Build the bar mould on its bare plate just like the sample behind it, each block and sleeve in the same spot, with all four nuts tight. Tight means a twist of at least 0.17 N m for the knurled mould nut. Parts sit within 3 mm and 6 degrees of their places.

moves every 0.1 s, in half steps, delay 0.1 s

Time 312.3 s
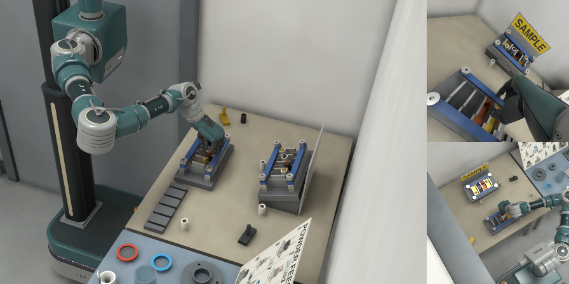C539 R511769573493600502595507468014t515529625i514573627m506543574r490540566l479539559e435710519

R545482388499584496500e518490508
R550494383497590497500
R551498380495592498500
R549500381495592498500i500499500
R548498379495594498500e556506533
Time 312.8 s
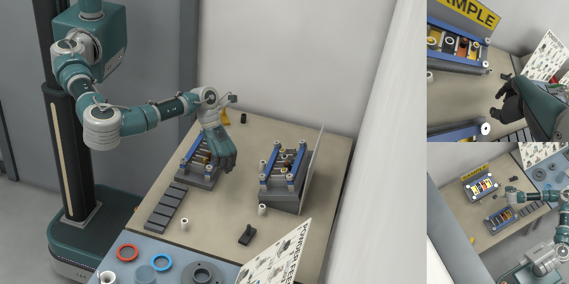C539 R523766545497600504549505413011t515529625i515566626m506543574r490540566l479539559e442710522

R548500383495590498500e568502542
R547498392496584499500e573502550
R542500402496576499500e571506557
R532502423496562499500
R523510441496548499500
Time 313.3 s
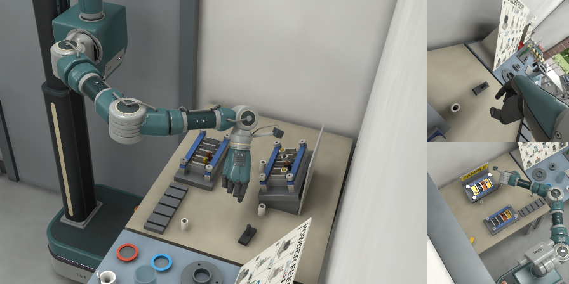C539 R535766517500600503479503402011t515529625i515566626m506543574r490540566l479539559e459710534

R521514450496538499500
R518516455496536499500
R514530467496526499500
R507540483497516499500
R500530494
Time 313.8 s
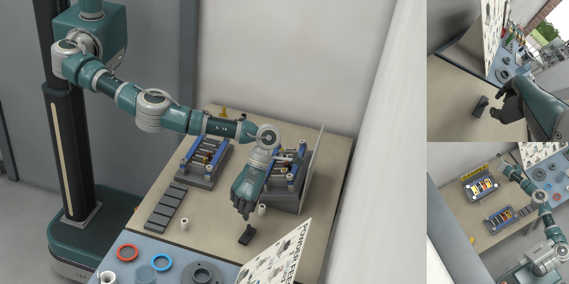C539 R540772505500600501451501413011t515529625i515566626m506543574r490540566l479539559e472714551

hold
R497500503498500501500
R495500504
hold
hold
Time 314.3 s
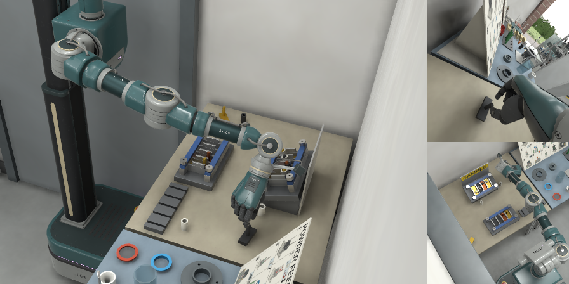C539 R540775504500600501449501414011t515529625i515566626m506543574r490540566l479539559e474715554

hold
hold
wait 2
R496508506
R496518508
R496528506
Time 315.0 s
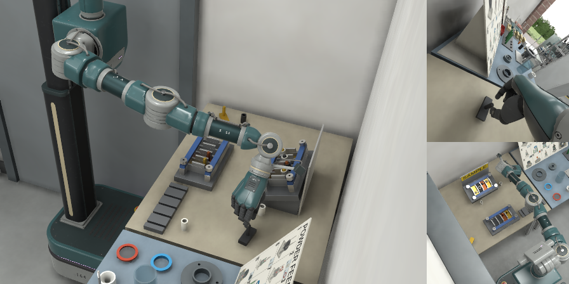C539 R540776504500600501449501414011t515529625i515566626m506543574r490540566l479539559e475716555

R495526504499502498500
R493516505
hold
hold
hold
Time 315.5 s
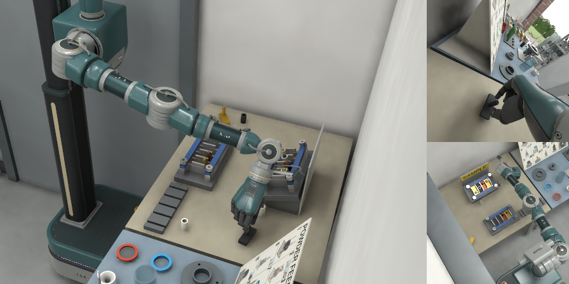C539 R540781505501600501448501414011t515529625i515566626m506543574r490540566l479539559e475718557

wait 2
Rt500504500i500496500
Rt500506500i501494500
Ri501493500
Rt500505500i501493500
Rt500505500i501493500
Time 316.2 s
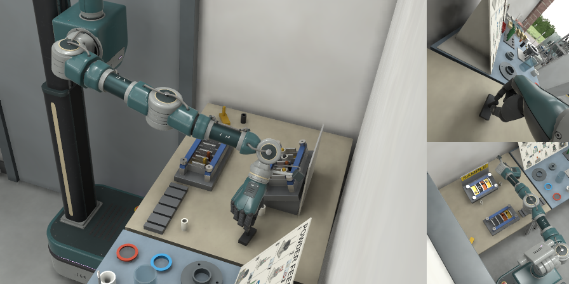C539 R540781505501600501448501414002t515534625i516559626m506543574r490540566l479539559e475718557

Rt500502499i500497499
Rt501505498i501494497m500500499r500500499
Rt501510496i502489495m500500497r500500497l500500498
Rt501514495i502486495l501500497
Rm500500497r500500497
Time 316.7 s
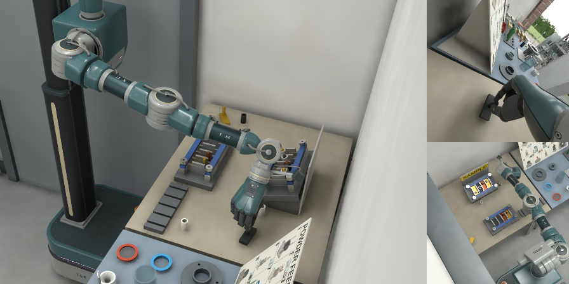C539 R540781505501600501448501414000t515536624i516557625m506543572r490540564l479539558e475718557

Rt501514496m500500497r500500497l501501497
Rm500500497r500500497
Rt502514495m500500497r500500497l500500498
Ri502486495m500500497r500500497l500500498
Rm500500497l500500498
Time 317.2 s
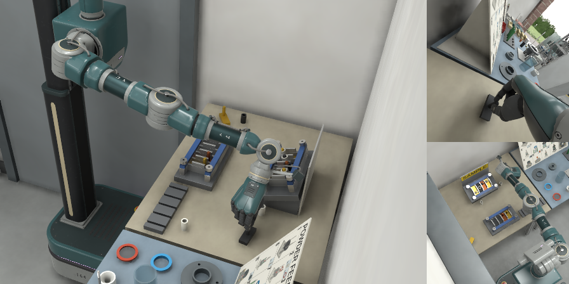C539 R540781505501600501448501414000t515536624i516557626m507544568r490540560l479540554e475718557

R493496505m500500497r500501497l500501498
R493484505m500500497l500501498
R495472504
R497464503m500501498r499501499l500501499
R498466505
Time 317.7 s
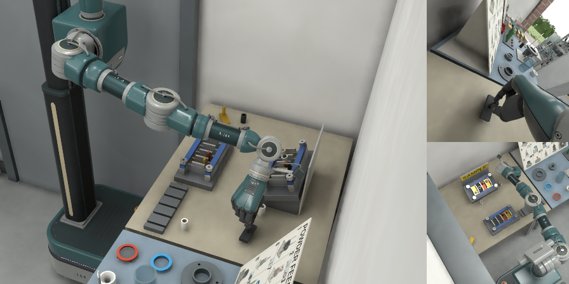C539 R540776504501600500448501414000t515536624i516557626m507544563r490541556l478541551e474716554

R495476504
Rr500502499
hold
hold
hold
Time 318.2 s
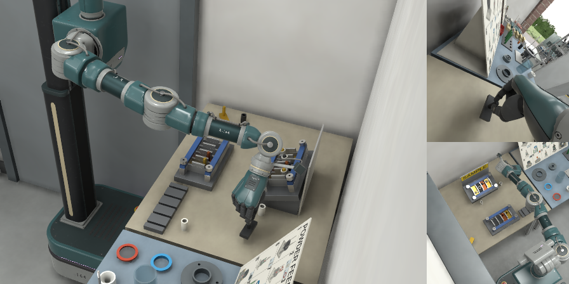C539 R540774505501600501448501414000t515536624i516557626m507545563r490543556l478542551e473715553

hold
R495474504
R496448506500498500500
R492422513500494500500
R487420528500486500500e465458444
R480438545500476500500
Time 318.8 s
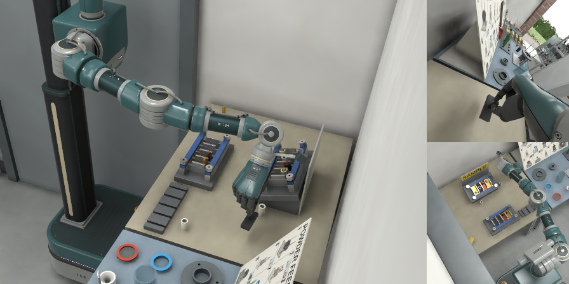C539 R539760508501600500454500411000t515536624i516557626m507545563r490543556l478542551e469709545

R475462560500466500500
R472478571501460502500
R468486588499450503500
R461496605499438503500
R456500615498432501500
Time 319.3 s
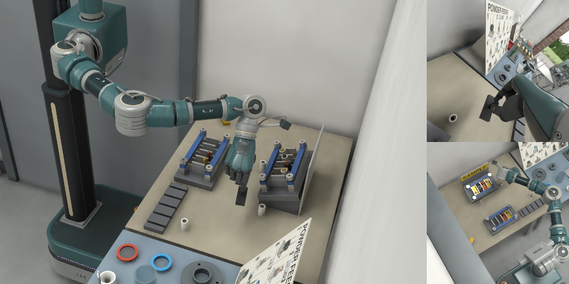C539 R532756525500600499489499401000t515536624i516557626m507545563r490543556l478542551e454706530

R454500616500430500500e454498466
R455500618501430502500e463494475
R457500617501430502500e470494481
R458502619500432500500e478498487
R457500617500432500500e481500488
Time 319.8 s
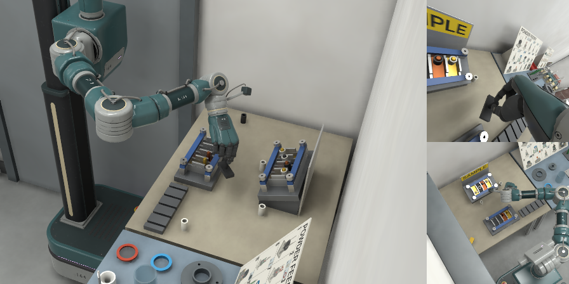C539 R520756557502600498551497414000t515536624i516557626m507545563r490543556l478542551e445705524

R455500618500430500500e487500492
R456500615500430500500e489500493
R457506613500434500500e497502497
R462512603500440500500e502506499
R471528578500454500500
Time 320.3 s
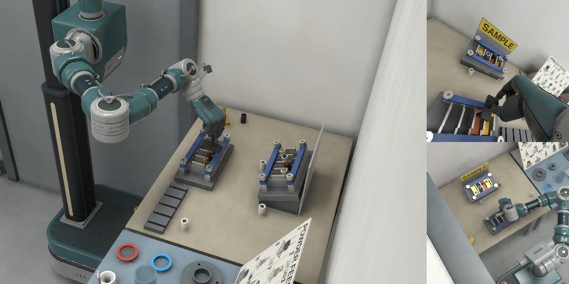C539 R511757581504600498587496451000t515536624i516557626m507545563r490543556l478542551e444705523

R482540551500470500500
R492532524
R497512510502496499500
hold
hold
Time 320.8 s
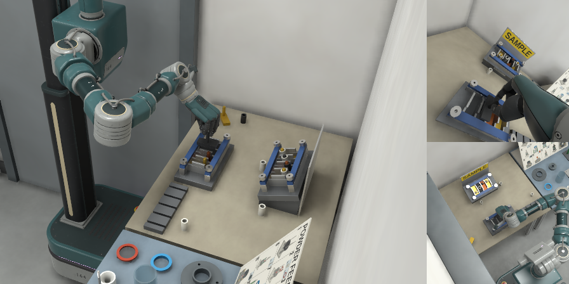C539 R508762588504600499593496463000t515536624i516557626m507545563r490543556l478542551e445708524

hold
R501506502
R501514502502502499500
R501520502
R500518500
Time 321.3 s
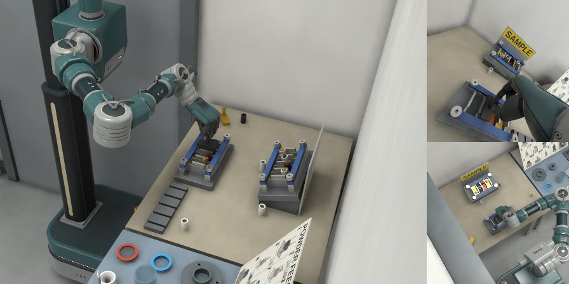C539 R509765588504600500592496462000t515536624i516557626m507545563r490543556l478542551e445710524

hold
R499502503
hold
Rt503513496
hold
hold
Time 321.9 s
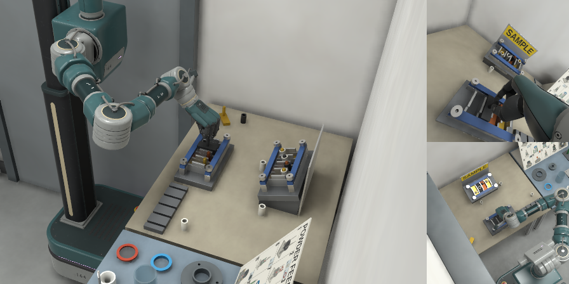C539 R509766587504600500592496462000t515536624i516557626m507545563r490543556l478542551e445711524

R499512503497500499500
R499528503
R499538503
R501536502e501516504
R499528503e504506505
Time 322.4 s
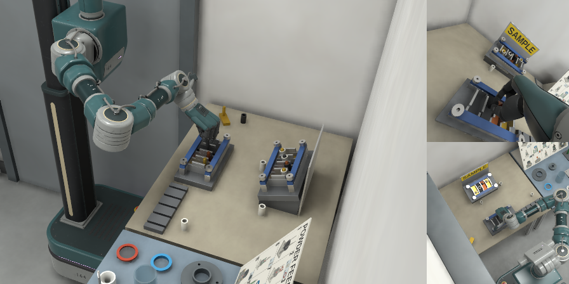C539 R509772587505600499592495462000t515536624i516557626m507545563r490543556l478542551e445714525

R499518503e501504502
Re498506501
hold
hold
hold
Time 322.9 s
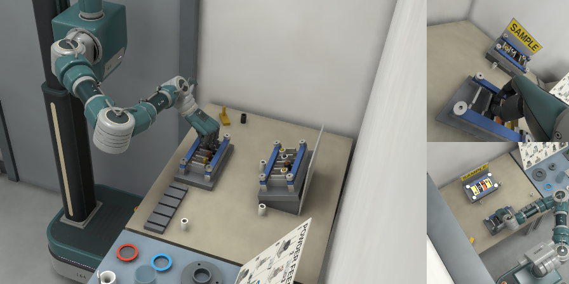C539 R509775587505600499592495462000t515536624i516557626m507545563r490543556l478542551e445715525

R499502503t502511497i502489496
Rt501504499i501496499
Rt500499500i500501500
Rt500499500i500501500
Rt500498500i499502500
Rt500498500i499502500
R499498503t500494500i499507500m500500502r500499501l500499501
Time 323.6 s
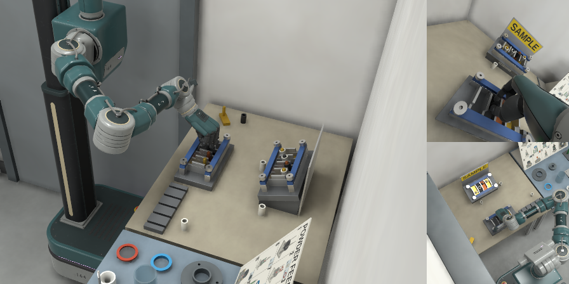C539 R509775588505600499592495462004t515533624i516559626m507545563r490543556l478542551e445715525

Rt500495500m500500504r500499502l500500503
Rt500497500i500504500m500499504r500498506l500499503
Rm500499507r500499504l501498506
Rm500500504r500498506
Rm499501504r500499505l500500503
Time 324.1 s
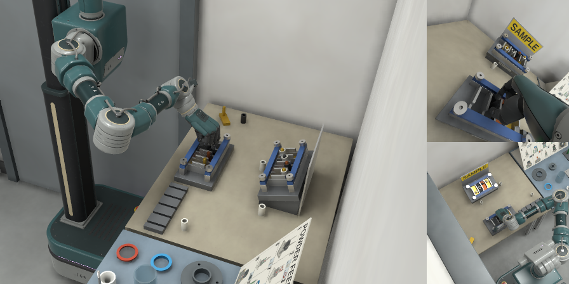C539 R509775588505600499592495462010t515529624i515565626m507544570r490541562l479539557e445715525

Rm499500502l500500502
Rm500500502
Rm500500502r500500501
Rm500500502l501500501
R499488504498498501500
R500468511498494501500
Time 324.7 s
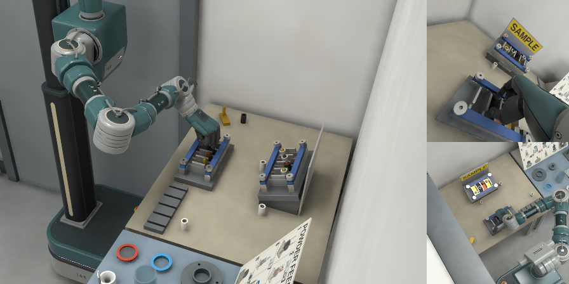C539 R509773588505600499593495463010t515529624i516565626m506544574r490540566l479539559e445715525

R505454532500472500500
R513454561501440502500e501466497
R520466586499412503500e510468505
R523484600499400503500e522476513
R522496605499394503500e533478522
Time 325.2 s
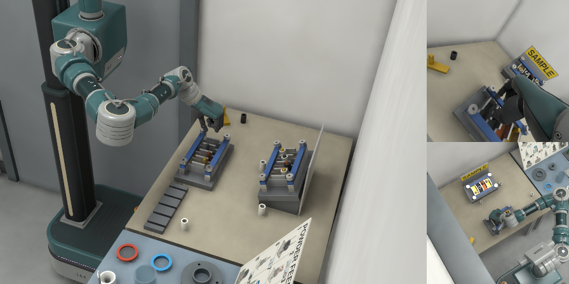C539 R513766603503600500599497515010t515529624i516565626m506544574r490540566l479539560e448708526

R522500605499394503500
R523498600500398500500
R523500594500406500500
R521500588500412500500
R519500589501412502500e565536570
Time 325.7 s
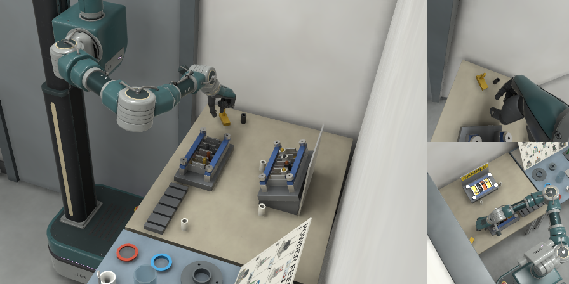C539 R518766626501600501555499584010t515529624i516565626m506544574r490540566l479539560e462704538

R518500591501410502500e566570583
R519510595500406500500
R519524595498404501500
R514536576500426500500
R505544545500456500500t500499500
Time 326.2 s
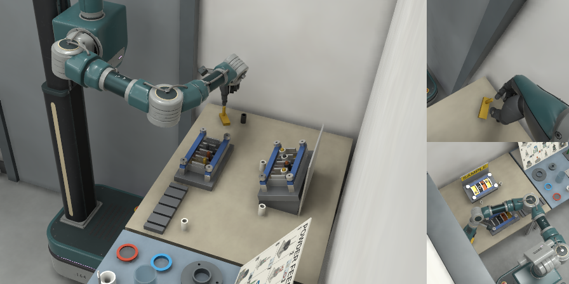C539 R523769649499600501482499598010t515529624i516565626m506544574r490540566l479539560e478718564

R501536515499482498500
R499518503
hold
hold
hold
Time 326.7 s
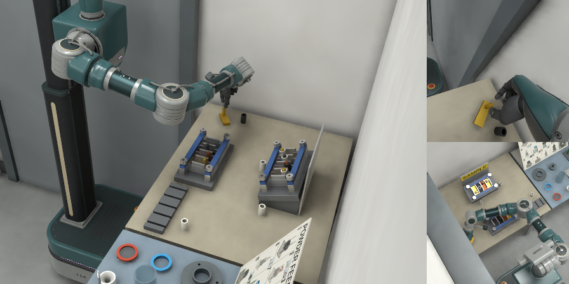C539 R524774650500600501475499597011t515528624i516565626m506544574r490540566l479539560e479722567

R500510500
R500522500
R500530500
R500528500
R498518501
hold
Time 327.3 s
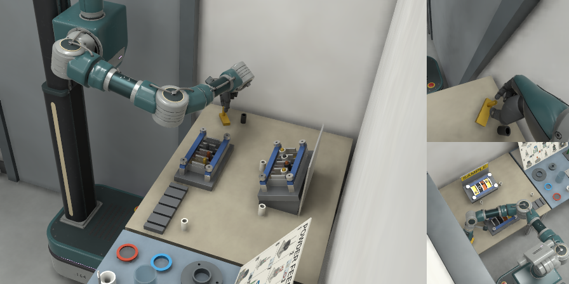C539 R524780650500600501475499597011t515528624i516565626m506544574r490540566l479539560e479725568

hold
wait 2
Rt500506500i500493500
R499496503
Ri501493500e500496500
Rt500505500i500498499
